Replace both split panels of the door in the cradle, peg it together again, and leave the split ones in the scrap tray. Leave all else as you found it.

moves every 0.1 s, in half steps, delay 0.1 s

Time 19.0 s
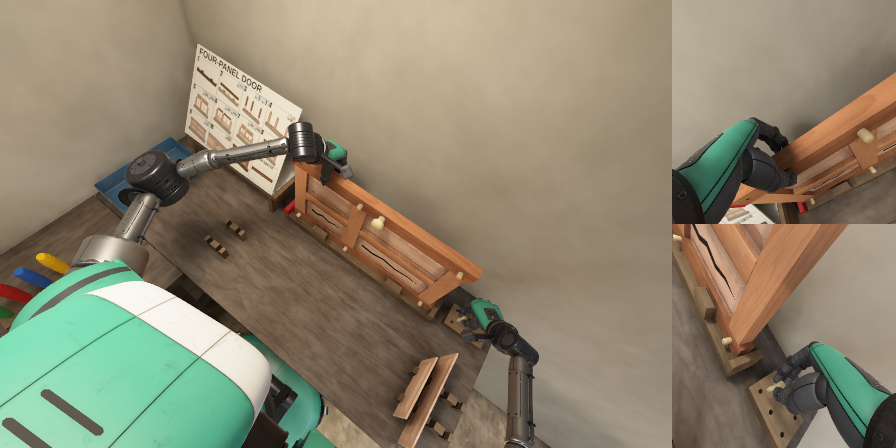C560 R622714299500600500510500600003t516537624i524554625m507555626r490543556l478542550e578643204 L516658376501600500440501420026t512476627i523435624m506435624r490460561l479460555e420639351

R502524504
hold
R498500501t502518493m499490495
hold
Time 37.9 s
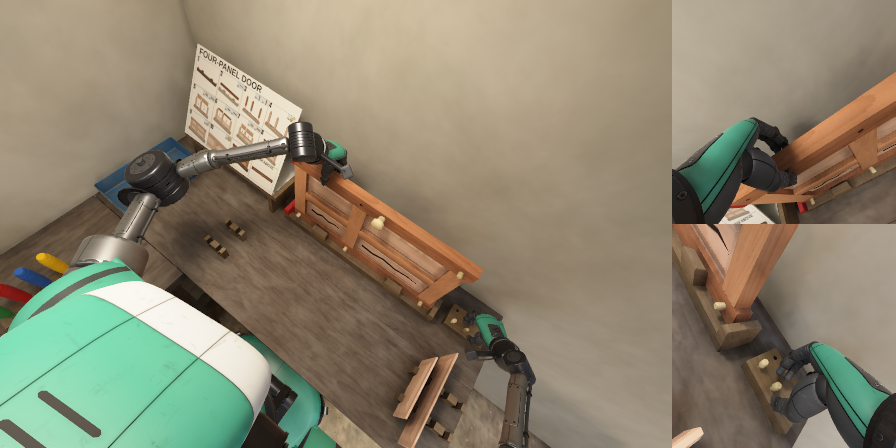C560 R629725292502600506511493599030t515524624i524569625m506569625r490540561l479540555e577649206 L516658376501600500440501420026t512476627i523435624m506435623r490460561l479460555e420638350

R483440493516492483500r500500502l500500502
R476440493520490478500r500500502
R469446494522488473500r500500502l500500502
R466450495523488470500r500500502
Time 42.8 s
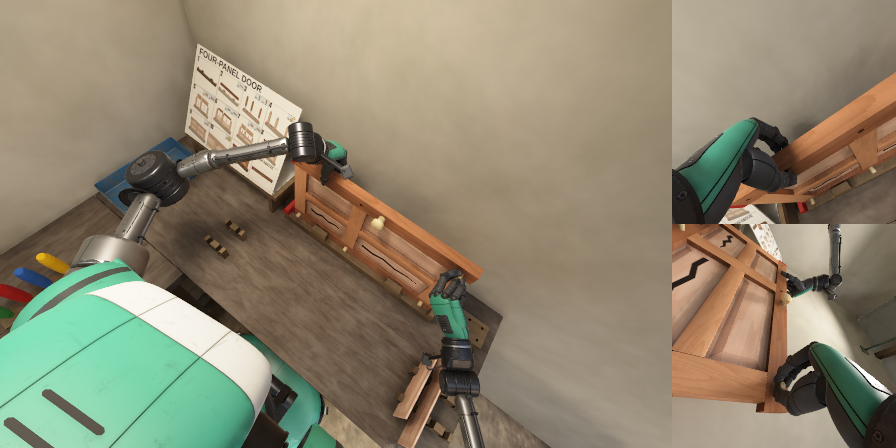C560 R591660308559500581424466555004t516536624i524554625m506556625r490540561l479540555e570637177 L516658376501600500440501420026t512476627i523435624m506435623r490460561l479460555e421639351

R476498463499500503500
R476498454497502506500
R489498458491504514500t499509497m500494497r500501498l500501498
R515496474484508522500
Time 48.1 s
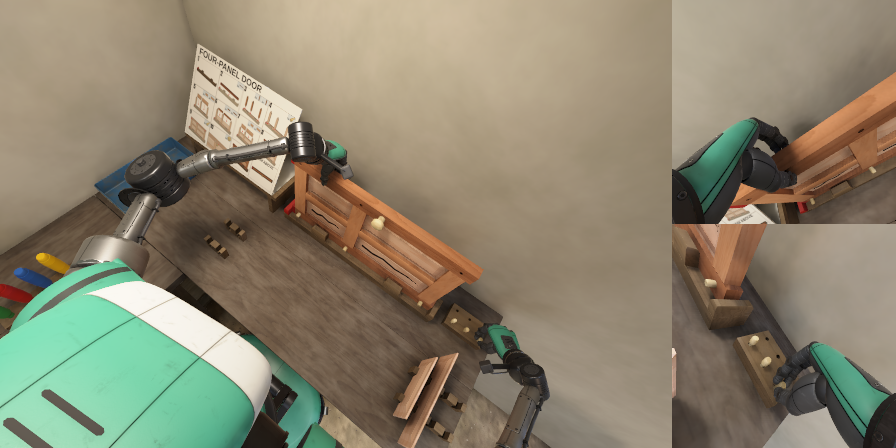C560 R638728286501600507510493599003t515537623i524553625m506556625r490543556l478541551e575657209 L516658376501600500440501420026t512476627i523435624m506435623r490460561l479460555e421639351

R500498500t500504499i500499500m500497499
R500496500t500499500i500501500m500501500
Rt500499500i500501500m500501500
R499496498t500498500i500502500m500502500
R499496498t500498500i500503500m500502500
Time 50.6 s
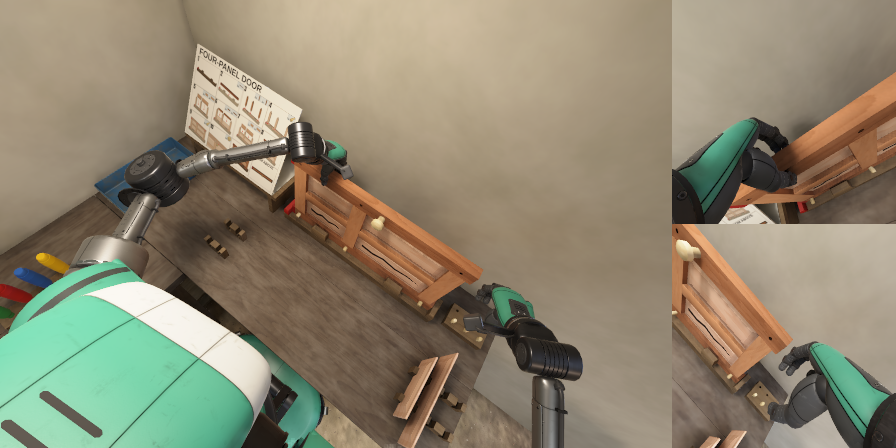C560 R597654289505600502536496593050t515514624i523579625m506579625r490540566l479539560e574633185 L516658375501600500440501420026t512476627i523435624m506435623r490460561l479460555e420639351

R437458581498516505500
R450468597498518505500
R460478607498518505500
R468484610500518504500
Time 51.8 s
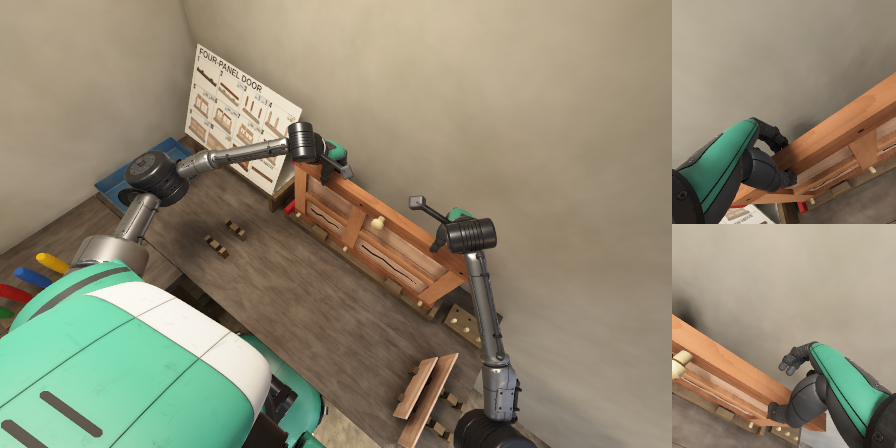C560 R579649329500600500560500580050t515514624i523579625m506579625r490540566l479539560e577631230 L516658376501600500440501420026t512476627i523435624m506435623r490460561l479460555e420639351

R500504500t500503500i500498500m501497500
R499510498t500508500i500492500m501492500
R498514496t500501500i500498500m500498500
R498518496t501506500i500497500m500498500r500500499l500500499
R496522497t500501500i500498500m500498500r500500501l500499500
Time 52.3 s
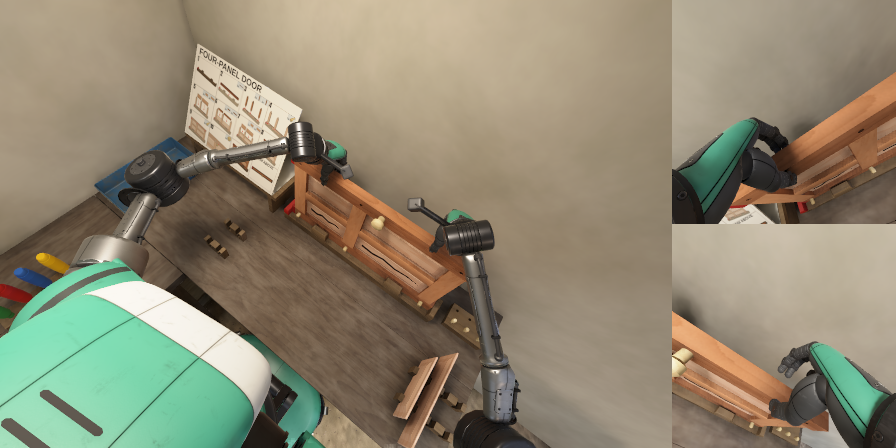C560 R579650329500600500560500580040t515519624i523574625m507574625r490540566l479539560e577632229 L516658376501600500440501420026t512476627i523435624m506435623r490460561l479460555e420639351

R497524499t500503500i500496500m500495500r500500501
R500524500t500503500i500496500m500495500
R500520500t500504500i500496500m500495500
R500514500i500497500m500497500
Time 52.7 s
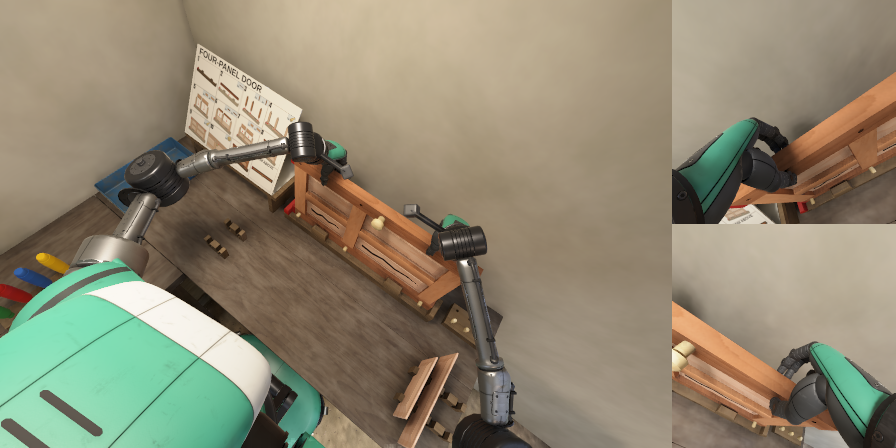C560 R579655328500600500559500580034t515522624i523571625m506570625r490540566l479539560e578634228 L516658376501600500440501420026t512476627i523435624m506435623r490460561l479460555e420639351

R499508498i500499500
R499504498t501509498i500496499m500495498r500500498l500501498
Rt501516496i499493498m500492497r500500497l501500497
R500500500t501518495i499492498m499491497l501500497
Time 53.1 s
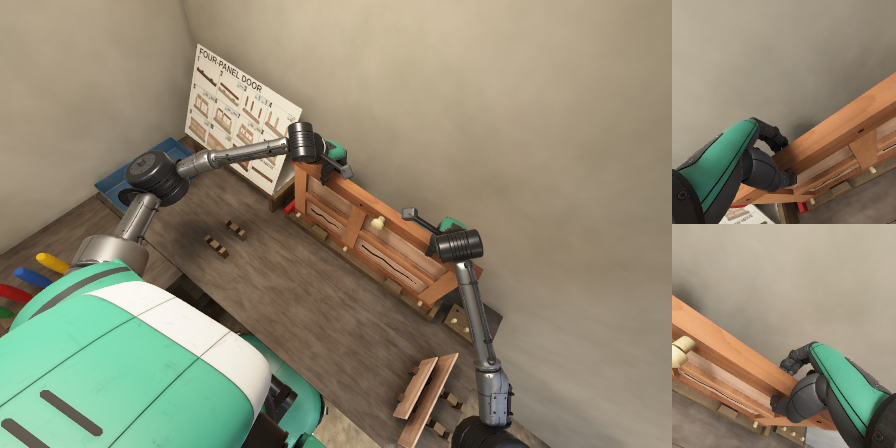C560 R579658328500600500559500580028t515525624i523568625m506567625r490540566l479539559e578635227 L516658376501600500440501420026t512476627i523435624m506435623r490460561l479460555e420639351

Rr500500497l501501497
Rt499505500l501501498
Rt499506501
hold
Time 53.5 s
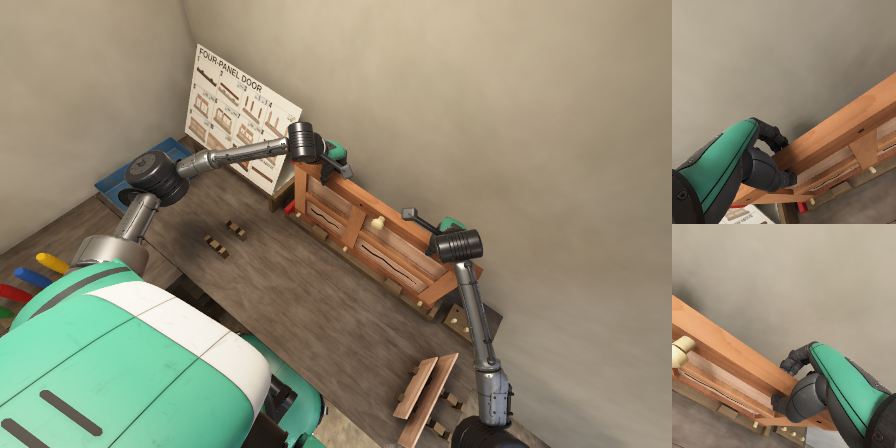C560 R579658328500600500559500580026t515525624i523566625m506566625r491540562l480540555e578635227 L516658376501600500440501420026t512476627i523435624m506435623r490460561l479460555e420639351

Ri500495499m500494498
Ri500496499
Rt500509500
Rt499508500m500495498
hold
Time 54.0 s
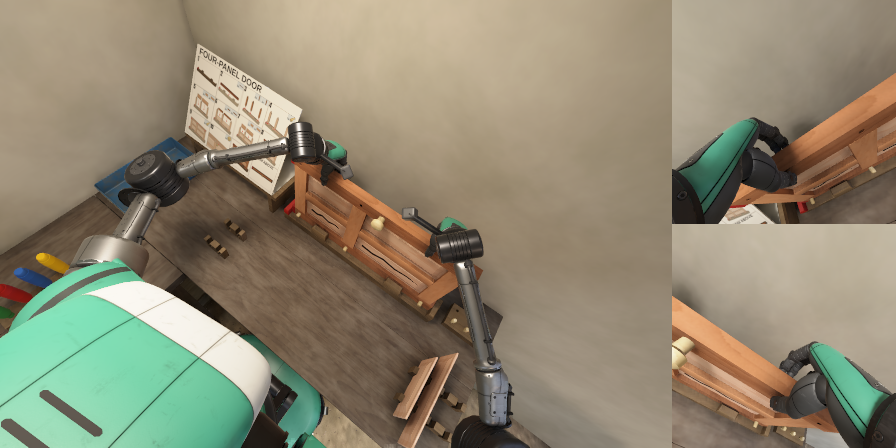C560 R579658328500600500559500580026t514524627i523565624m506565625r491540562l480540555e578635227 L516658376501600500440501420026t512476627i523436624m506435623r490460561l479460555e420639351

hold
hold
R500482500 L500482500
R500462500 L500462500
R499444498 L499442498
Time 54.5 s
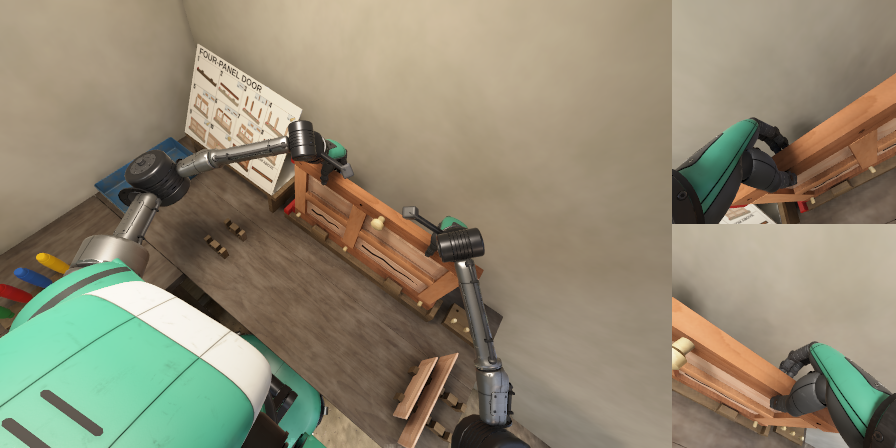C560 R579656328500600500559500580026t514523627i523565624m506565625r491540562l480540555e578635228 L516656376501600500440500420026t512477627i523436624m506435623r490460561l479460555e421638351

R494438492 L494436492
R476448467 L473446467
R455464440e507486462 L454466438
R439486419e509494441 L438486417
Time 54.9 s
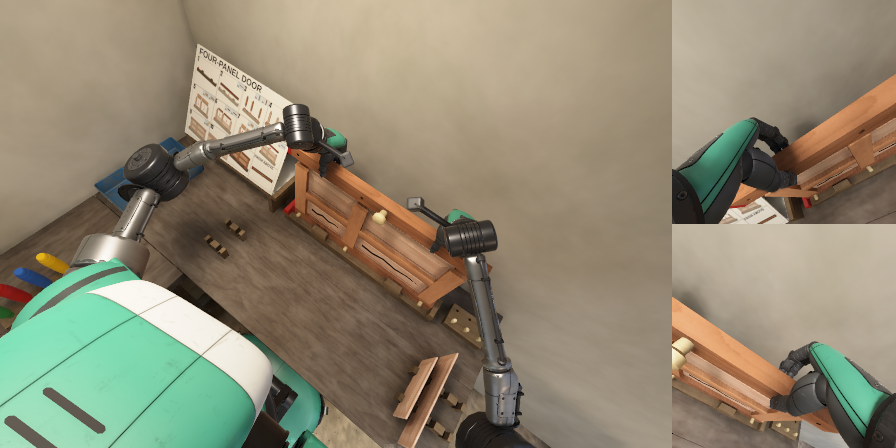C560 R576645325500600500559500580026t514523627i523564624m506564624r491540562l480540555e578631228 L513646372501600500440501420026t512477627i523436624m506436623r490460561l479460555e421634351

R433504413e508500434 L434506410
R444540424 L444542424
R459576445 L459578445
R479600473 L481602472e457536491
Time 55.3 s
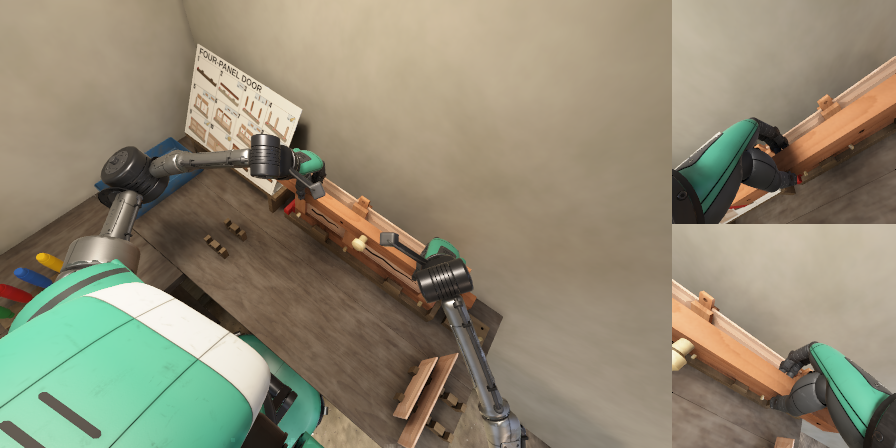C560 R564650308501600501560499580026t514523627i523564624m506564624r491540562l480540555e579631215 L501650355502600501440502420026t512477627i523436624m506436623r490460561l479460555e410637351

R493612490 L494612489e466536491
R498616496 L499614498498500501500e474538489
R498616496498498501500 L499616498e480542488
R498612496 L499614498e482540487
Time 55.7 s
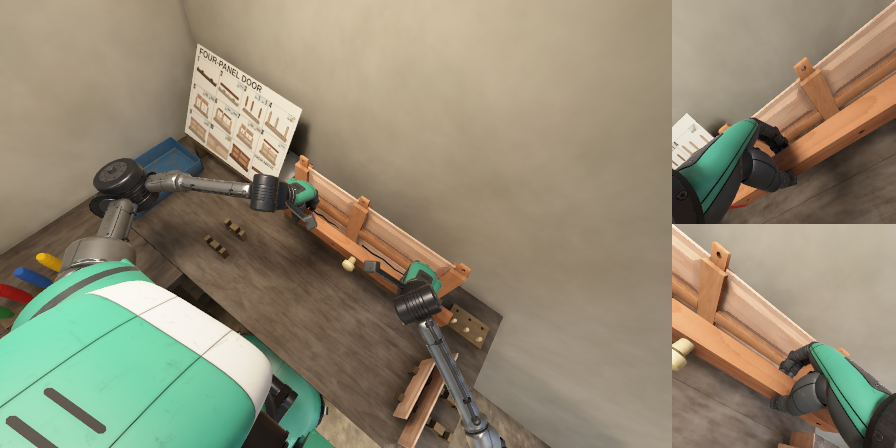C560 R562673306500600500559500580026t514523627i523564624m506564624r491540562l480540555e579638207 L499674353501600500441501420026t512477627i523436624m506436623r490460561l479460555e403645349

R498614496 L498614496e484540488
R499612498 L499612498e491536487
R499612498 L499614498e492538486
R499612498 L501612497e497538486
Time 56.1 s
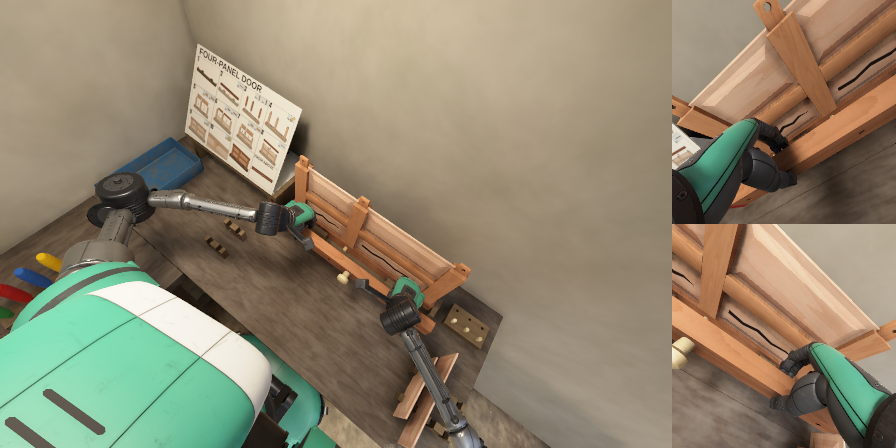C560 R562698305500600499559500581026t514523627i523564624m506564624r491540562l480540555e578646205 L499698352501600500440500420026t512477627i523436624m506436623r490460561l479460555e399653346

R500612496 L501612497e501538486
R498606496 L499606498e504536486
R499596498 L499598498e506534486
R499576498 L499576498e506528490
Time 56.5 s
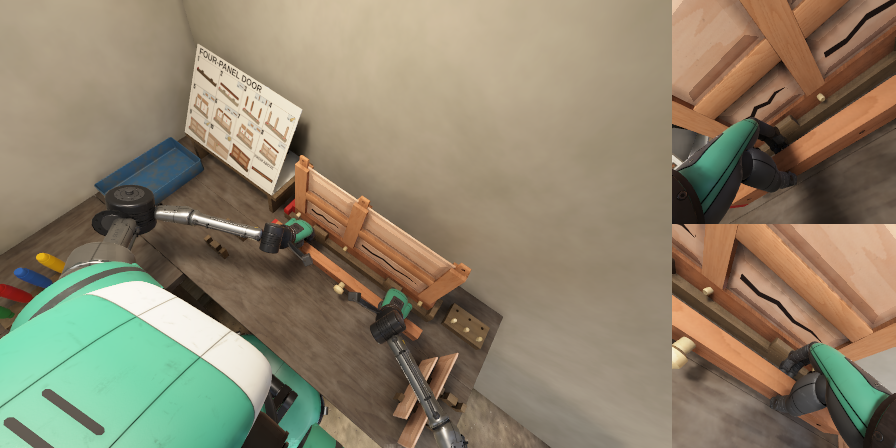C560 R562721305500600500559501581026t514523627i523564624m506564624r491540562l480540555e576653205 L499722352501600500440500420026t512477627i523436624m506436623r490460561l479460555e399661343

R499552498 L500552500e507520492
R499536498 L499536498e506514494
R499526498 L500524500
R499516498 L499514498
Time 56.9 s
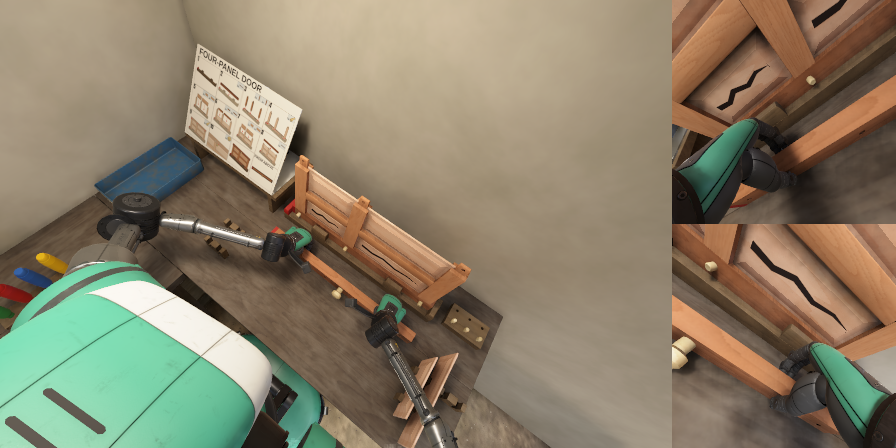C560 R562732305500600500559500581026t514523627i523564624m506564624r491540562l480540555e575658207 L499733352501600500441500420026t512477627i523436624m506436623r490460561l479460555e400666341

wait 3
Rt500504499i500498499m500498499 L499504498t500495499i500502499m500502499
R499502498t501500500i500500501m500500501 L499502498t501500500i500500501m500500501
R499500498t500499500i500501500m500501500 Lt500501500i500499500m500499500
R499496498t500499500i500502500m500502500 L499496498t500501500i500498500m500498500
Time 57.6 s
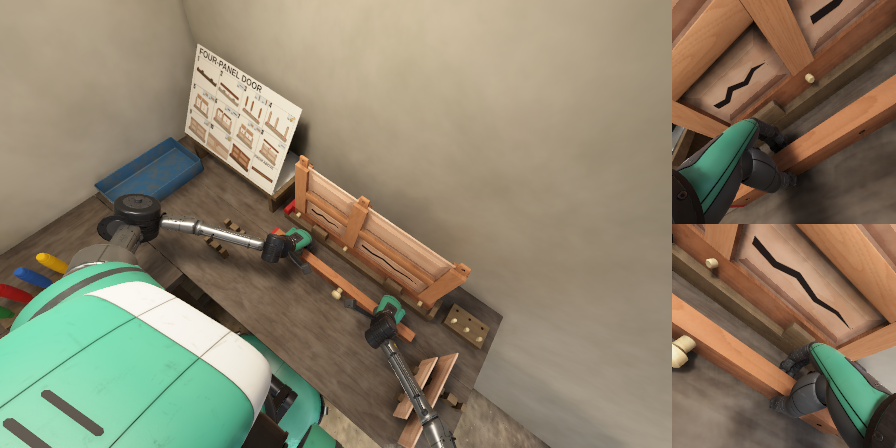C560 R562733305500600500559500581027t514522627i523565624m506564624r491540562l480540555e575659207 L499734352501600500441501420027t511477627i523435624m506435623r490460561l479460555e401667341

R500480500t500498500i500502500m500502500 L498480501t500502500i500498500m500498500
R501458502t500497500i500503500m500503500 L499458503t500503500i500497500m500497500
R498436505500502500500t501493498i500509500m500509500r500500502l500500502 L502436504503498501500t502507499i500491501m500491501r500500502l500500502
R497418511502502499500t501495498i500511501m500510501 L506418506505498502500t502506498i500489501m500489501r500500503l500501502
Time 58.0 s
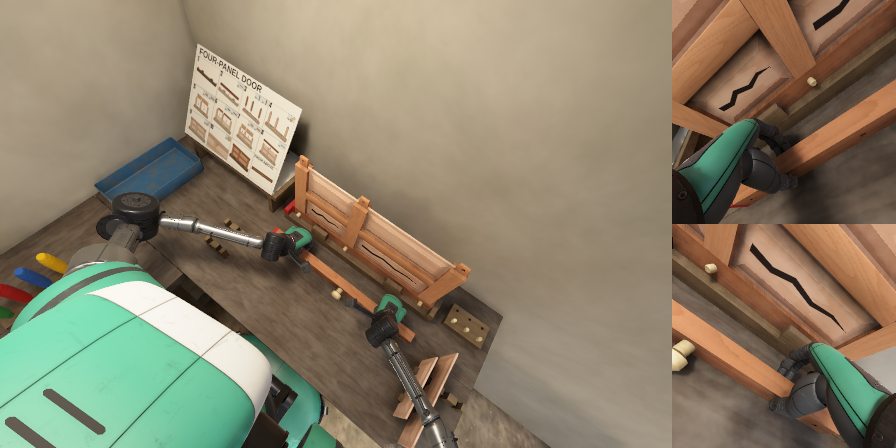C560 R562729305500600500559500581032t514520627i523567625m506567625r491540562l480540555e575657206 L499730352501600500440501420032t511480627i523433625m506433624r490460561l479460555e400665341

R495402516503502501500t501498498i500508501m500507501l500500503e510466506 L509402509507498501500t503502498m500492501r500499503l500501503
R494392519503502501500t500502499i500502500m500501500r500500502 L510392510505498502500t502498499i500497500m500498501r500500502
R492388515t500503499i500498500m500498500l500500502 L510388506t501497499i501501500m500502501r500500502l500500502e515460519
R490388512502500499500i500497500r499500502 L509388500498500501500i501503500m500503500e517458518
